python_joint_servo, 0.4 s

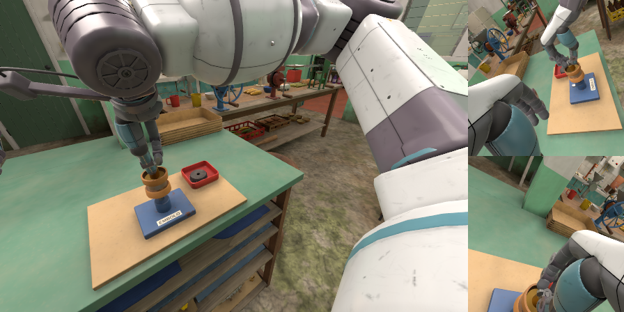R joints -13 128 71 135 81 -96 108, 593 -191 177, 1 0 -100, 85 -52 1, 10, tips 19 42 153, 31 70 154, 6 74 155. L joints 128 44 -63 107 107 -81 -10, 663 58 241, 0 1 -100, -23 97 1, 70, tips 21 -13 153, 30 -103 154, 5 -103 154. Torso joints 282. Base. Camera 236 -67 394, 56 -64 -52, -75 -66 0
right.servo_j([-0.233, 2.227, 1.243, 2.350, 1.421, -1.673, 1.887])
right.gripper.move(0.010)
right.move_thumb(0.019, 0.042, 0.153)
right.move_index(0.031, 0.070, 0.154)
right.move_middle(0.006, 0.074, 0.155)
left.servo_j([2.241, 0.759, -1.102, 1.863, 1.866, -1.405, -0.166])
left.gripper.move(0.070)
left.move_thumb(0.021, -0.013, 0.153)
left.move_index(0.030, -0.103, 0.154)
left.move_middle(0.005, -0.103, 0.154)
torso.move(0.282)
base.move(0.000, 0.000, 0.000)

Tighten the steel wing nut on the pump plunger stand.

right.servo_j([-0.237, 2.246, 1.248, 2.335, 1.444, -1.706, 1.932])
right.gripper.move(0.000)
right.move_thumb(0.024, 0.065, 0.145)
right.move_index(0.029, 0.060, 0.150)
right.move_middle(0.006, 0.064, 0.151)
left.servo_j([2.242, 0.759, -1.101, 1.863, 1.867, -1.405, -0.165])
left.gripper.move(0.071)
left.move_thumb(0.022, -0.012, 0.153)
left.move_middle(0.005, -0.104, 0.154)
